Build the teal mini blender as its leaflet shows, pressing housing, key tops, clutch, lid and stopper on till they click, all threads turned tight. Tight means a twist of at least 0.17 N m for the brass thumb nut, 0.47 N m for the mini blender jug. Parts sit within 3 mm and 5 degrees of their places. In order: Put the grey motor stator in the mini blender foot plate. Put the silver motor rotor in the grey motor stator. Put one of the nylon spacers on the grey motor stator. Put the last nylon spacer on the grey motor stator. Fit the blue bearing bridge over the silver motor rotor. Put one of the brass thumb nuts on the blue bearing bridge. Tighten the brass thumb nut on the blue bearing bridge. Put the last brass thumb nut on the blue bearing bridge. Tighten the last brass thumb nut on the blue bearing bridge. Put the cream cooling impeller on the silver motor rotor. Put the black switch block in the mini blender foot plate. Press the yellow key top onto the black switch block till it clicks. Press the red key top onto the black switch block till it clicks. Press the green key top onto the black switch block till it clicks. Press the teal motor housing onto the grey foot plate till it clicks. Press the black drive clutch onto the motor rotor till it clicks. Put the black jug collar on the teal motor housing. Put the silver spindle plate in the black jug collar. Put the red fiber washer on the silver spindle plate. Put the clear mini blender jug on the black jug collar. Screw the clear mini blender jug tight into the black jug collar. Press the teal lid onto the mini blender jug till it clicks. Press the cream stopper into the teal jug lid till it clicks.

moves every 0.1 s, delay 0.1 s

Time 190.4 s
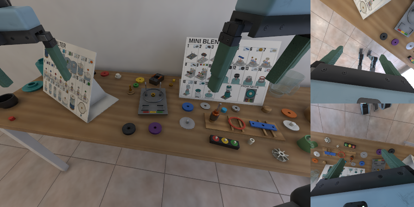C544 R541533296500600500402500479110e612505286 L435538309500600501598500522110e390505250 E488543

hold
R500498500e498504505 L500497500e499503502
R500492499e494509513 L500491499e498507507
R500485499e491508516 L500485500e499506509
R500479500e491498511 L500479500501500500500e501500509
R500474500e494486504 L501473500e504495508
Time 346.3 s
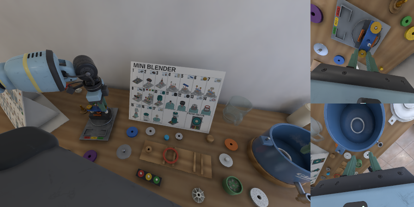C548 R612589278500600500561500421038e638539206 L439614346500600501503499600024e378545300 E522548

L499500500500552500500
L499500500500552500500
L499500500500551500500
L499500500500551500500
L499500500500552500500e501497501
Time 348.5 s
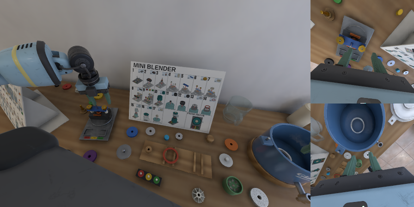C548 R612589278500600500561500421038e638539206 L440602345501600501599499514056e378542300 E522548

L538499469500493501500
L541504465500492501500e518496517
L542506464499491500500
L542507464499491499500
L542508464500492500500
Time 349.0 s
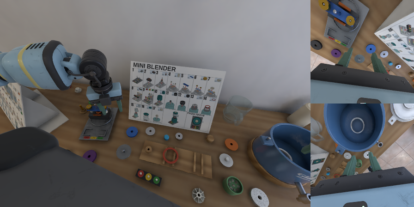C548 R612589278500600500561500421038e638539206 L461602328500600501596500528056e388540309 E522548

L541509465500492500500
L542510465499491500500e541502523
L542510465500491499500e544502521
L541510465500491499500e547504519
L541511465500491500500
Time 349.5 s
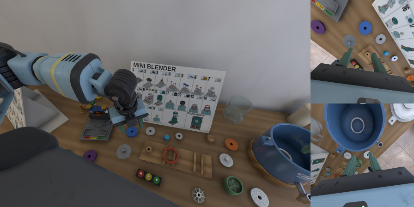C548 R612589278500600500561500421038e638539206 L481607311500600501591500541056e406542319 E522548

L541512464499492500500
L541510465500492500500
L541512465500491500500
L541512466500491499500e557511500
L542512466500492499500
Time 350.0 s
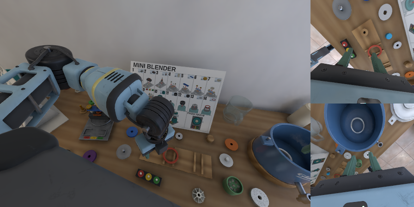C548 R612589278500600500561500421038e638539206 L506614290499600500582500557056e442548325 E522548

L541512465500492500500
L541512465500491500500
L541512466500491499500
L541512466500492499500
L538511468500493499500
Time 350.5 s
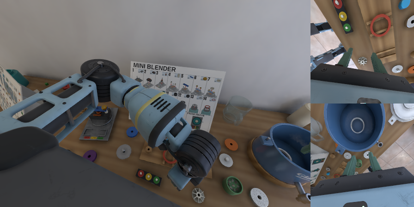C548 R612589278500600500561500421038e638539206 L526620274500600500573500568056e466555320 E522548

L529509476500494500500
L518506485500496500500
L508503493
hold
L500500500
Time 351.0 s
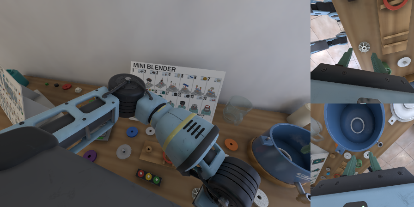C548 R612589278500600500561500421038e638539206 L539624262500600500567500574056e481560311 E522548

hold
L501501501
L503508503
L506516505500500499500
L505520503
L502520501
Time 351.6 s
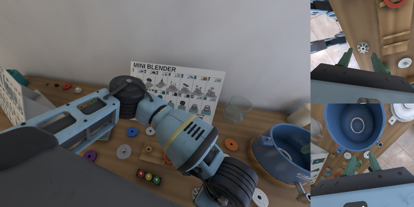C548 R612589278500600500561500421038e638539206 L541629264501600500567500574056e481563311 E522548

L500520500e501507497
L500519500
L500512500
hold
hold
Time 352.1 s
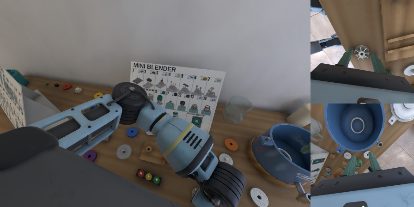C548 R612589278500600500561500421038e638539206 L541638264501600500567499574056e482566309 E522548

hold
L500500500500500500492
hold
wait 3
L500500500500500500492
hold
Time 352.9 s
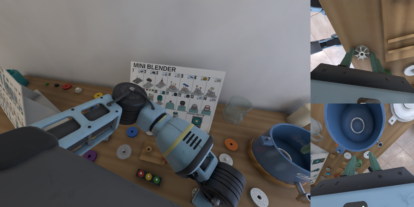C548 R612589278500600500561500421038e638539206 L541638264501600500567499574042e482566309 E522548

L500500500500500500492
hold
L500500500500500500492
L500496500
L500488500
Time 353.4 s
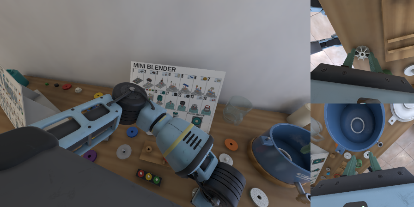C548 R612589278500600500561500421038e638539206 L541637264501600500567499574040e482566309 E522548

L500477500
L500466500
L495460504500499501500
L487458510500497501500
L477462517500495500500
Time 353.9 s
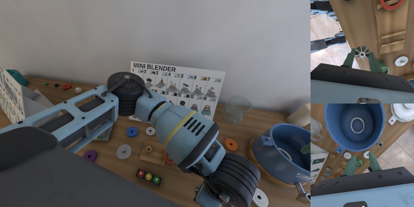C548 R612589278500600500561500421038e638539206 L539619266500600500565499576040e479556313 E522548

L469468523500494500500
L464474528500495500500
L461477530500495501500
L460480530500495501500
L460483530500494501500
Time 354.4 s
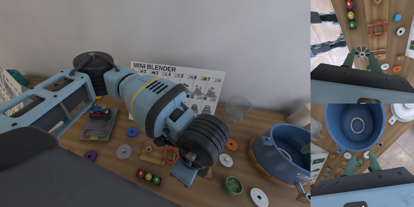C548 R612589278500600500561500421038e638539206 L520605280501600501558499582040e456548323 E522548

L459484530500494500500e445487508
L459486530500495500500e443488504
L459486531500495501500e443490500
L459487532499494501500e443492495
L459488532500494500500
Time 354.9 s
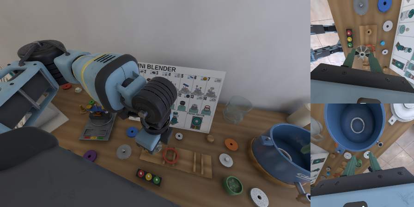C548 R612589278500600500561500421038e638539206 L497597296501600500549500587040e425542324 E522548

L458489532500495500500
L458490531500495501500
L458490531500495501500
L458491532500495500500
L458492532500494500500e456496475
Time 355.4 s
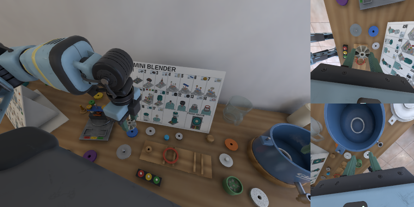C548 R612589278500600501561500421038e638539206 L474591313501600500540500592040e397541314 E522548

L458493532501494500500
L459493533501495501500
L458494533500495501500
L457495532500494500500
L457496532501494500500
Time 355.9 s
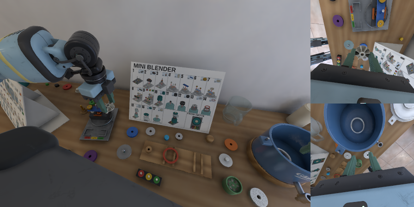C548 R612590279500600500561500421038e638539206 L453589329501600500531500595040e383541304 E522548

L458498533501495500500
L460501531500495501500
L464504527500495501500
L473506521500496500500
L484510513
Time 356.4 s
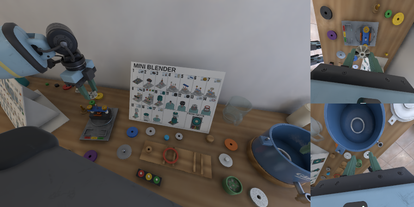C548 R612590279500600500561500421038e638539206 L432589344501600500522500598040e374542295 E522548

L493510505501499500500
L498505502
hold
hold
hold
L500512499
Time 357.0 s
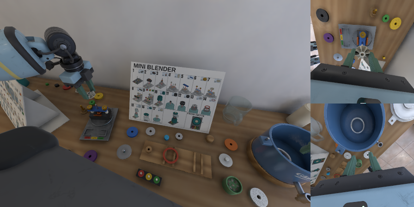C548 R612590279500600500561500421038e638539206 L429592347501600501521499598040e373543294 E522548

L501524499
L500530500
L501529500
L500521500500500501500
L500513500
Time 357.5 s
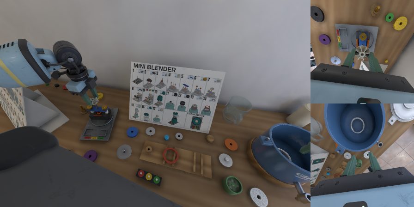C548 R612590279500600500561500421038e638539206 L430603347501600501521499598040e373546294 E522548

L500512500500500500500
L500514499e500498501
L500514500e501500501
L500515499e501504501
L500518499e501504501
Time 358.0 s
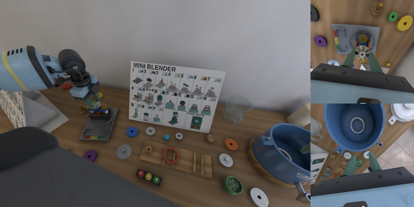C548 R612589279500600501561501421038e638539207 L429609347500600501521499598040e373546295 E522548

L500518499e502504502
L500516499e501503501
L500516499e501503501
L500516498e502504502
L500515499e501503501
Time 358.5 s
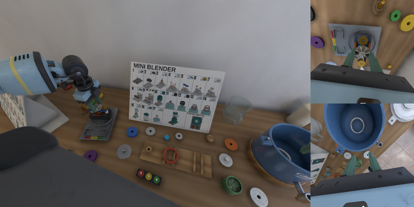C548 R612590279500600501561500421038e638539207 L430614347500600501521499598040e374547295 E522548

Le501503501
L500513499
hold
hold
L500507499
L500501499
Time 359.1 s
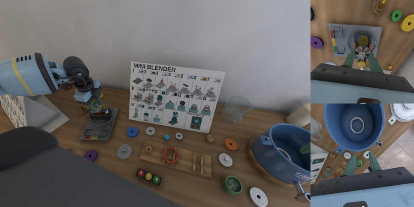C548 R612590279500600501561500421038e638539207 L429615347500600501520499598040e374548295 E522548

L500500499
hold
hold
hold
L500500499500500500511
hold
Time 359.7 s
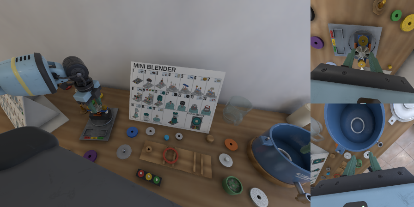C548 R612589279500600500561500421038e638539206 L430615347500600501521499598045e374547295 E522548

L500500500
hold
L500499500
L500492500
L500483500500500500492
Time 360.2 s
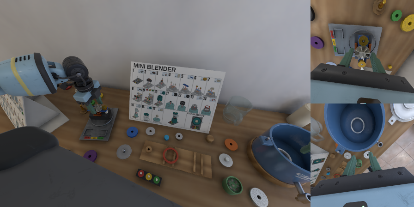C548 R612590279500600500561500421038e638539206 L430613347500600501521499598051e374547295 E522548

L501474499
L504471496500500500497
L514479485499501500500
L525491473499502500500
L533501464500502500500e505499506
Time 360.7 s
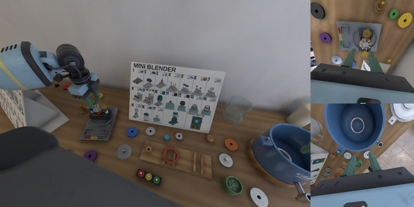C548 R612590279500600500561500421038e638539206 L434603342500600501522499598040e373545294 E522548

L536507460500502500500e509499510
L537510459500502500500
L537512459499502500500
L537513460499502500500
L537514460500502500500
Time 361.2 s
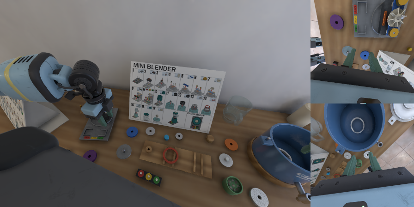C548 R612589278500600500561500421038e638539206 L453607321500600501525499597040e378546300 E522548

L537514460500502500500
L536515460499502500500e535509526
L536515460499502499500e541511525
L536515460500502499500e546516524
L536516460500502500500e552519523
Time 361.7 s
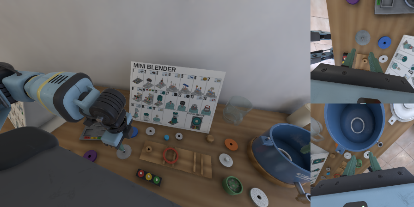C548 R612589279500600500561500421038e638539206 L473615300500600501529499596040e396551313 E522548

L536516461499502500500e557520519
L535516462499503500500e558521513
L532515464
L525511473
L516508482500501500500
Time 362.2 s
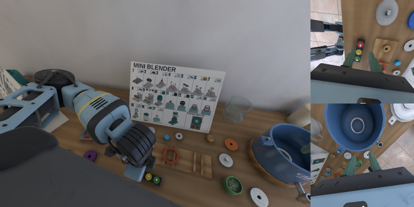C548 R612589278500600500561500421038e638539206 L493624279500600500532500595040e430564322 E522548

L508504491
hold
hold
hold
L501509503500500499500
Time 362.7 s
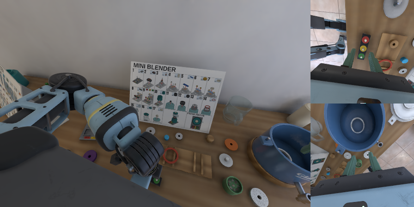C548 R612589278500600500561500421038e638539206 L495625277500600500533500594040e434566322 E522548

L502517504500499499500
L501519503
L500517501
L500516500
L500515500
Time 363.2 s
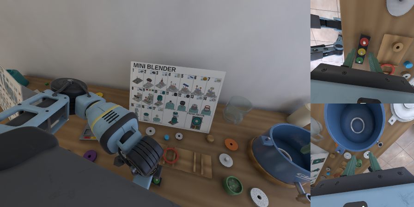C548 R612589278500600500561500421038e638539206 L496634278500600500532500595040e432571320 E522548

L500510500
hold
hold
hold
L500499500500500500495
hold
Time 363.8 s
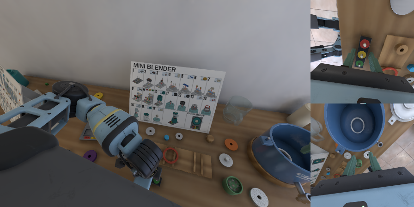C548 R612589278500600500561500421038e638539206 L496636278500600500532500595040e432572320 E522548

L500500500500500500495
L500500500500500500495
L500500500500500500495
L500500500500500500495
L500500500500500500495
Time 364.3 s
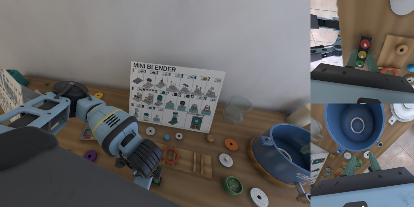C548 R612589278500600500561500421038e638539206 L495636278500600500532500595027e432572320 E522548

hold
L500496500
L500488500
L500477501e503485505
L500466500e504478507
L499463508500499500500
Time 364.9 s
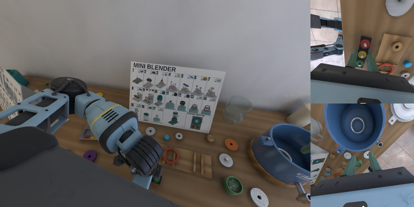C548 R612589278500600500561500421038e638539206 L495629278501600500532499595027e432569321 E522548

L497469522500498500500
L490478535500496500500
L482485543500495500500
L474489545500495500500
L469492543500495500500
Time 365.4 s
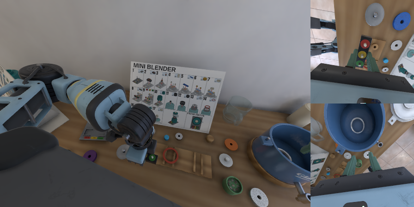C548 R612589279500600500561500421038e638539206 L490616293501600500527500596027e421558322 E522548

L464495540500495500500
L461497537500495500500e453488480
L458498534501495501500e455488478
L456499531501495501500e459491475
L454500528500495500500
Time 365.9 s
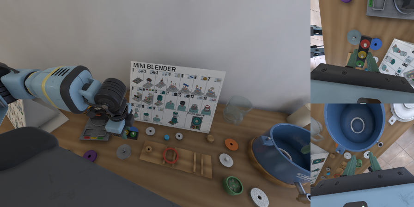C548 R612589278500600500561500421038e638539206 L466613315500600501517499599027e390550310 E522548

L452502524500495500500
L450505519500495500500
L449506515500495500500
L450509509500495500500
L453512503500496500500
